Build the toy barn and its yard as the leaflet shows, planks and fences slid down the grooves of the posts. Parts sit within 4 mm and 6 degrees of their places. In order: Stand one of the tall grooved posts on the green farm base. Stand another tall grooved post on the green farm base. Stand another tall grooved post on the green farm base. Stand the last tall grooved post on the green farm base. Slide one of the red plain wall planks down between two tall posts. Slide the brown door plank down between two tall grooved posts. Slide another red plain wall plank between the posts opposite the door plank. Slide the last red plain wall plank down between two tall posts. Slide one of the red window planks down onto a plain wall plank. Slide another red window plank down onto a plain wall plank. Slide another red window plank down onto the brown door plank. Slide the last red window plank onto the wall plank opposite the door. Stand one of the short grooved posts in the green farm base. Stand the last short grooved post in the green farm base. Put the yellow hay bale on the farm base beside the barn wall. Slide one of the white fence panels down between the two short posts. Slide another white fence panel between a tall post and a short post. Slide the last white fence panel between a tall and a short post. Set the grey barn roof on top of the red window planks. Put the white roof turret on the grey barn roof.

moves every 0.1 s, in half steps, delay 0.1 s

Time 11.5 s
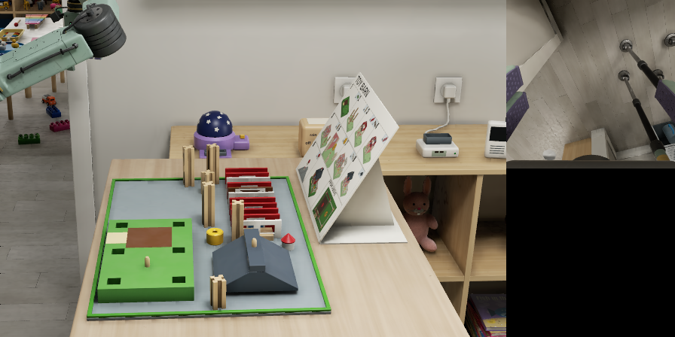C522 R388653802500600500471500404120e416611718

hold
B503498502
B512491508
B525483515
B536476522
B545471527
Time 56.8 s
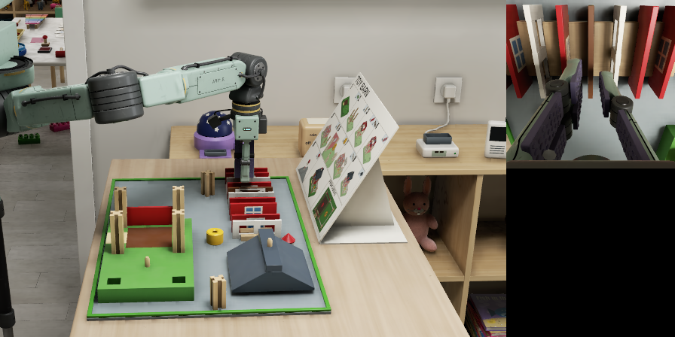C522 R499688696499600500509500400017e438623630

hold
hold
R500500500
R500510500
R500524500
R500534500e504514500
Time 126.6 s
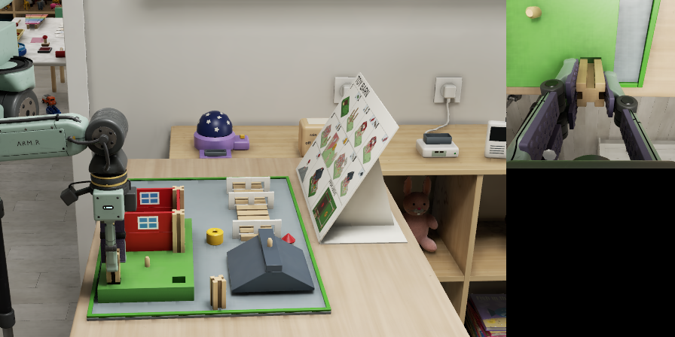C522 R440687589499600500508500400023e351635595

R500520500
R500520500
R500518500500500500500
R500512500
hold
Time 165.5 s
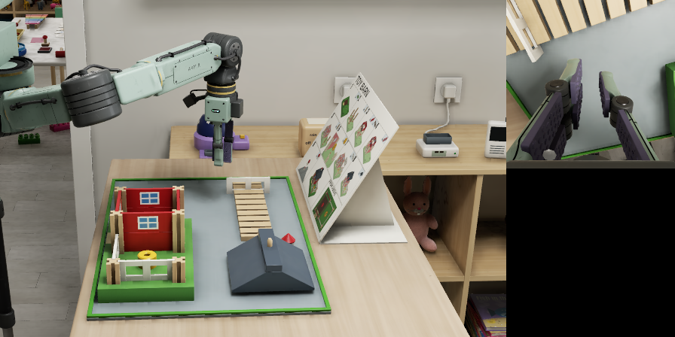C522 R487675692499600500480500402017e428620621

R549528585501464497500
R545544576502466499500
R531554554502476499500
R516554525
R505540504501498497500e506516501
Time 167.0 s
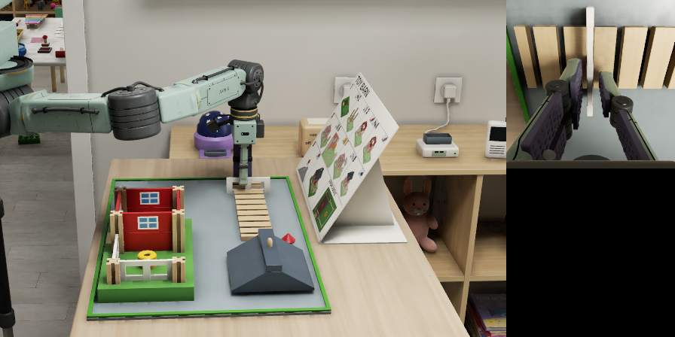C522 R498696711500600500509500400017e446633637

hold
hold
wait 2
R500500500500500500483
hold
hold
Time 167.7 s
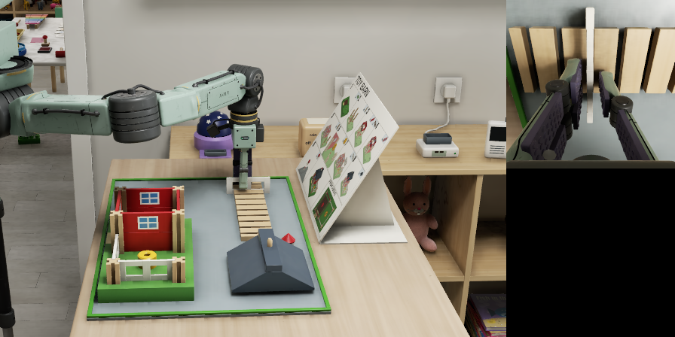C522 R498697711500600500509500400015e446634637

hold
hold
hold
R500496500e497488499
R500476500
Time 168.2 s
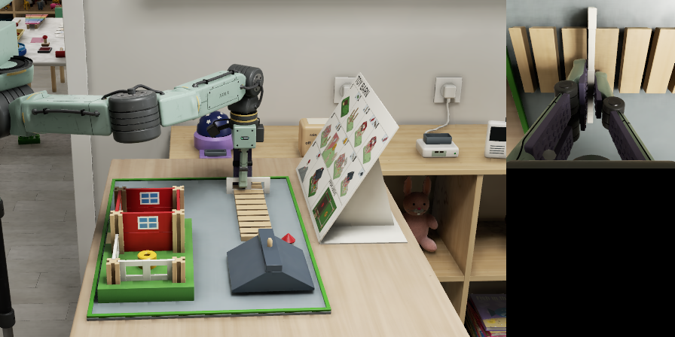C522 R498697711500600500509500400005e446634637

R499454498
R495434484500508500500
R490428466500516500500
R484438441500526500500e463464460
R477460422499534503500e453470447
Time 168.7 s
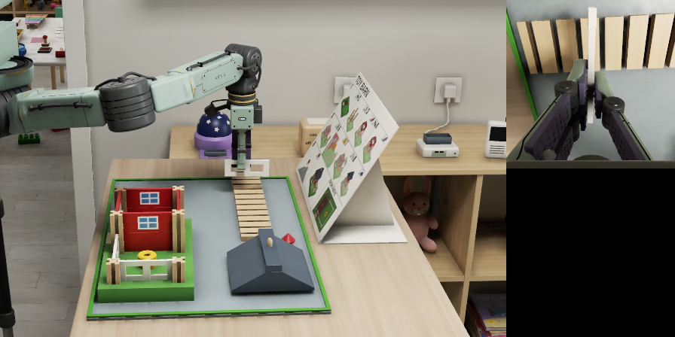C522 R497683706501600500501500400005e443628635

R474474414499536503500e447478441
R475476412500538500500e442482442
R474478414500538500500e443486446
R474476414498540501500e441484452
R476476413498538501500e440480457
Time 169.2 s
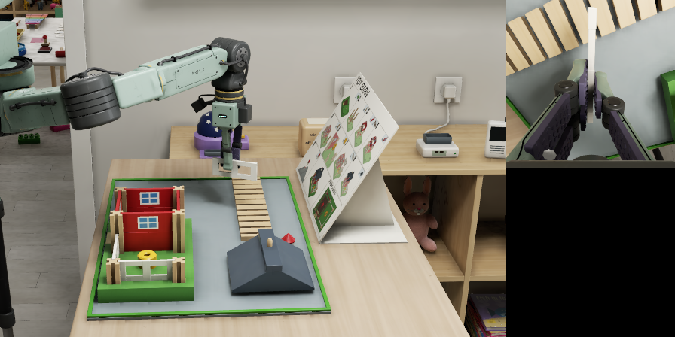C522 R490676683501600500466501406005e428622620

R476476413499538503500e439484460
R474476414499538503500e439486463
R474476414498538501500e439486467
R474476414500538500500e436484469
R476476416500538500500e439486475
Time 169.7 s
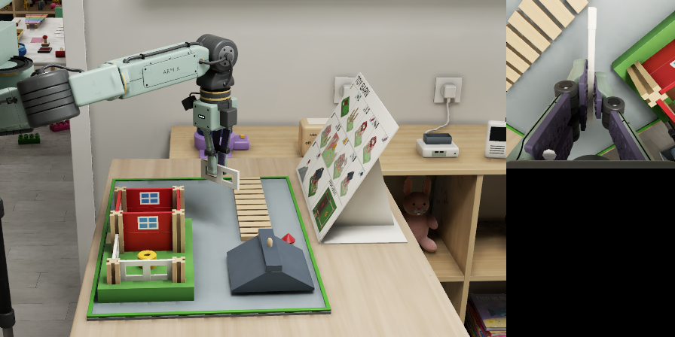C522 R483669660500600500435500424005e411617609

R477476415498538501500e442486480
R475476412498538501500e443488481
R473476413500538500500e445488485
R475476412500538500500e448488488
R476476413498538501500e452488492
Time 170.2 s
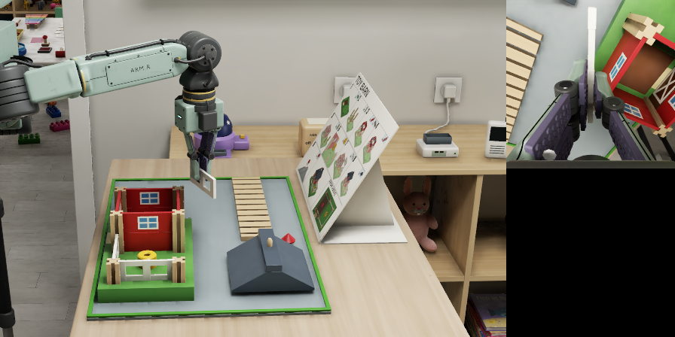C522 R476662637500600500412500452005e395614603

R476476416498538501500e456488494
R476476416500538500500e457488496
R476484416500536500500e462492496
R481514432498528501500e471506492
R487544456498520501500e481518488
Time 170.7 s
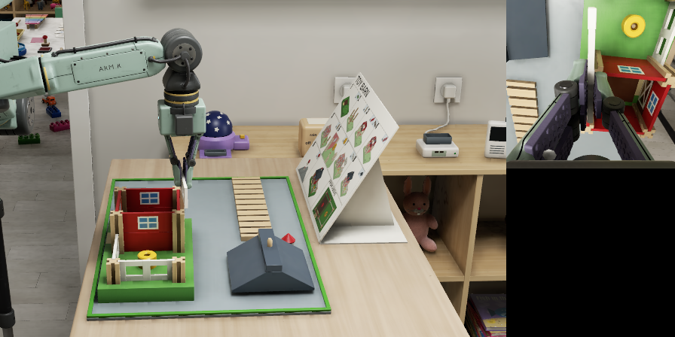C522 R470657614500600500401500484005e382612601

R494552480e489520490
R498544494e496518493
R500524500500500500500
hold
R500500500
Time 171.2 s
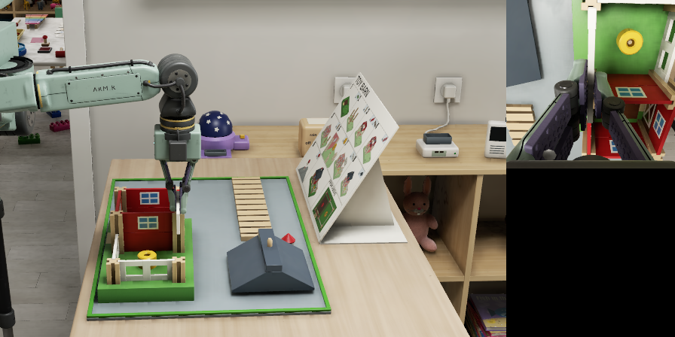C522 R468667610499600500400499490005e380616599

hold
R501502502
R501506502
R501514502
R500524500
R500532500
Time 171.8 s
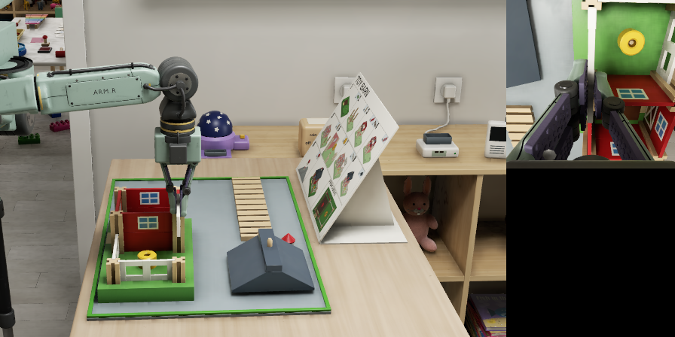C522 R469670610499600500400499490005e380617599

R498542501
R498548501e498516494
R500544500
R500534500
R500540500
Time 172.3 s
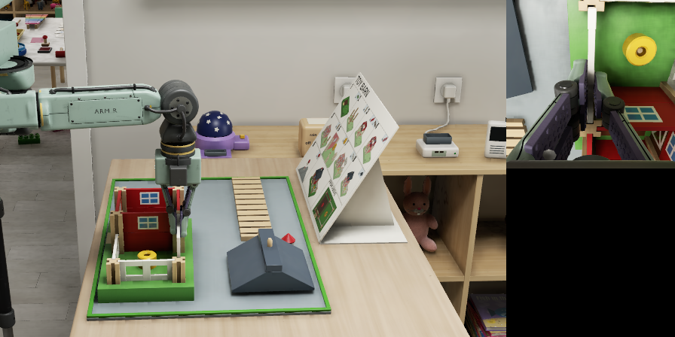C522 R468681610499600500400499490005e380621597

R500548500
R500544500
R501528502
R500514500
R500504500
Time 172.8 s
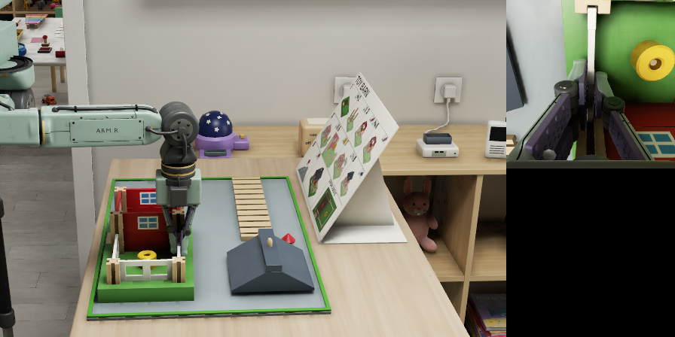C522 R468690610499600500400499490005e380627596

hold
hold
R500504500500500500538
hold
hold
hold
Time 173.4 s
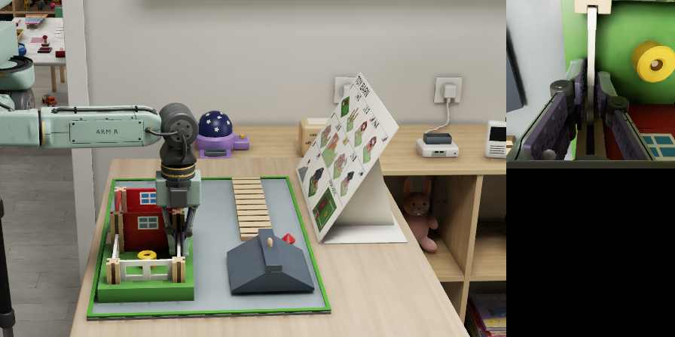C522 R468691610499600500400499490014e380627596

hold
hold
hold
hold
R500490500e499488503
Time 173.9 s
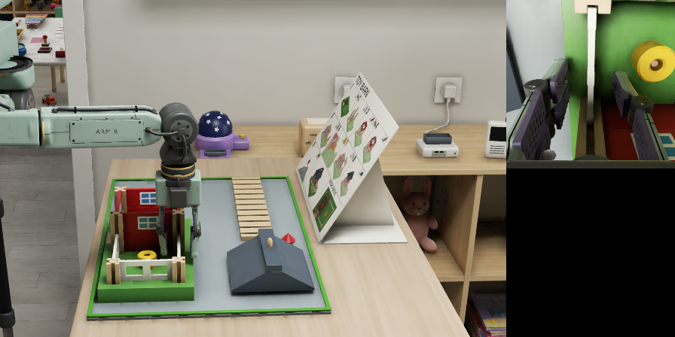C522 R468691610499600500400499490044e380627596

R500470500e499478506
R509450499
R526436500
R553440502
R578458503e577486520
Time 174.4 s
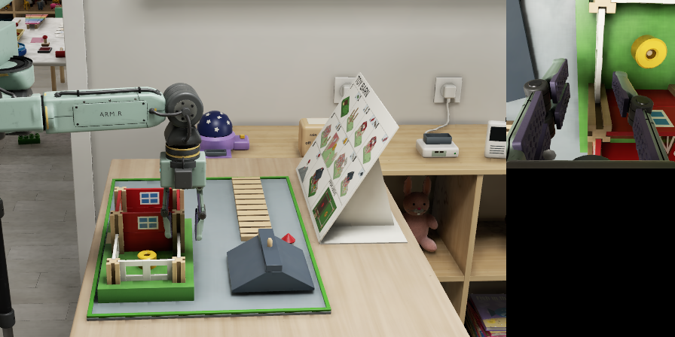C522 R472679610499600500400499490044e382622597

R594476502e590492526
R601482503e594498533
R596484503499500498500e592502537
R601484503e594504545
R593498501e588510546
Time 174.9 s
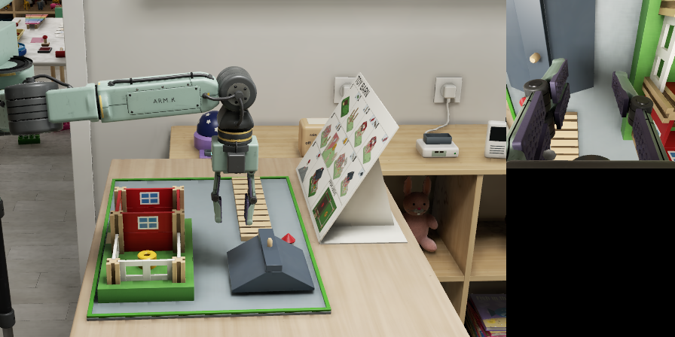C522 R497672611499600501400499490044e405621605

R581520501
R559536500
R529544501
R506534498
R499516498
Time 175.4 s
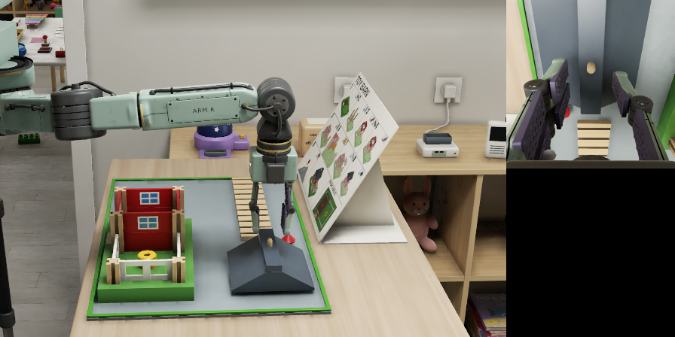C522 R513679611499600501400499490044e423626614

hold
R500500500
hold
R500510500
R500530500
R500544500
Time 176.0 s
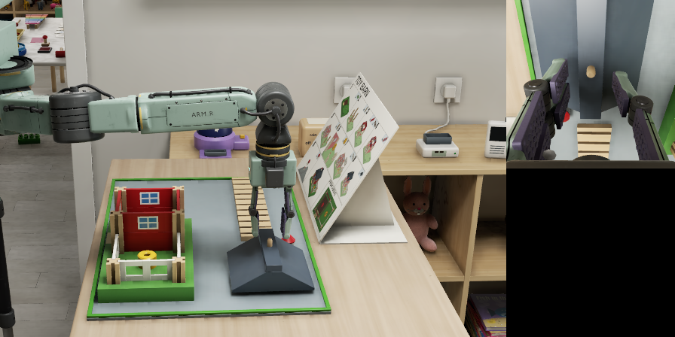C522 R513681611500600500400500490044e423627613

R499544498e498516494
R499532498e498508497
R500514500
hold
hold
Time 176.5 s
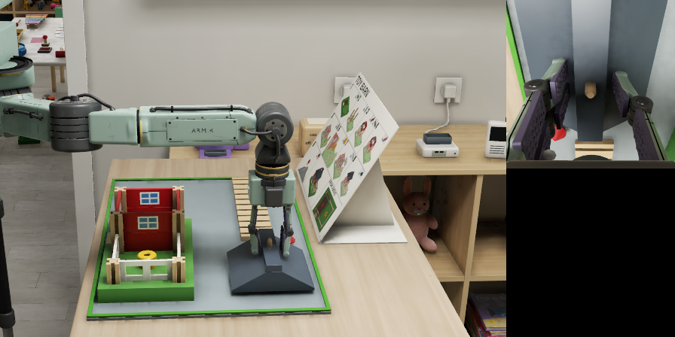C522 R512690611500600500400500490044e422631612

hold
R500500500500500500460
R500500500500500500460
R500500500500500500460
R500500500500500500461
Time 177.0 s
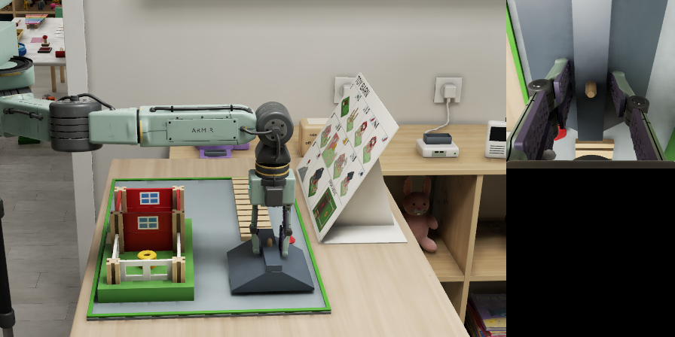C522 R513689611500600500400500490035e422631612

hold
hold
R500496500
R500478500
R500454500
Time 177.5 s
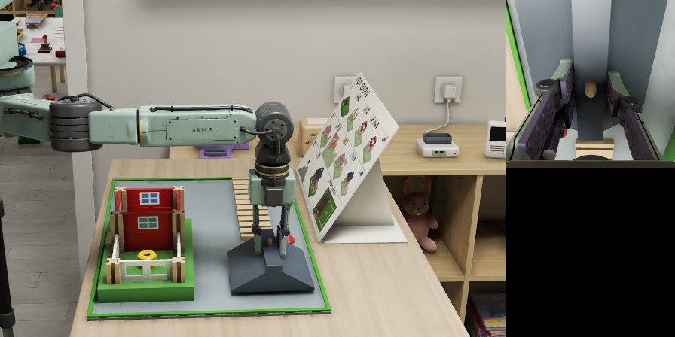C522 R512689611500600500400500490029e422631612

R498428501500498500500
R492412503500494500500e497456511
R481402507500486500500e485448507
R468406513500478500500e473454498
R457428518500470500500e464464487
